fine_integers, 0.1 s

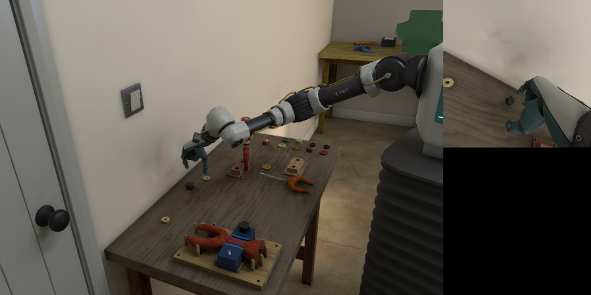R 382 -676 116, 0 0 -100, 18 -98 -1, 43, tips 15 7 124, 15 86 125, 6 44 74, -10 41 66, -21 39 59. Base. Camera 1110 207 755, -62 -64 -44, -70 71 -4
38198,-67570,11553,-31232,-2897,15,4328,1464,681,12396,1483,8644,12535,600,4373,7415,-1022,4054,6645,-2127,3937,5949,0,0,0

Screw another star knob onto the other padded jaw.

36996,-71687,10146,-31310,-2741,28,4363,1460,691,12397,1479,8637,12533,576,4349,7394,-1024,4051,6647,-2091,3943,5961,6,10,-2
